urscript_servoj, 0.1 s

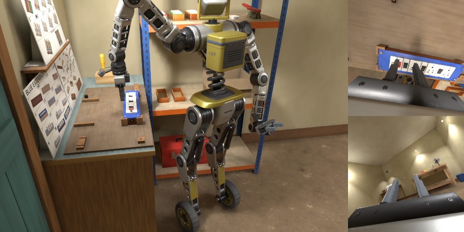R joints -21 21 -79 39 96 -102 28, -292 -202 780, -84 22 49, 12 97 -22, 40. L joints 7 139 -67 133 -57 24 -133, 153 463 964, 1 -4 -100, 89 -45 3, 37. Torso joints 465. Base. Camera -1000 944 1504, 73 -50 -47, -57 -82 -1
servoj([-0.3621, 0.3683, -1.3745, 0.6727, 1.6798, -1.7791, 0.4892]) # right
rq_move(162) # right
servoj([0.1179, 2.4333, -1.1746, 2.3126, -0.9969, 0.4121, -2.3196]) # left
rq_move(170) # left
set_torso([0.465])
set_base([0.000, 0.000, 0.0000])

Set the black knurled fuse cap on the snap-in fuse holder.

servoj([-0.3619, 0.3668, -1.3744, 0.6691, 1.6800, -1.7796, 0.4879]) # right
servoj([0.2033, 2.3142, -1.1592, 2.2215, -1.0888, 0.5174, -2.2662]) # left
set_base([0.000, 0.000, 0.0001])
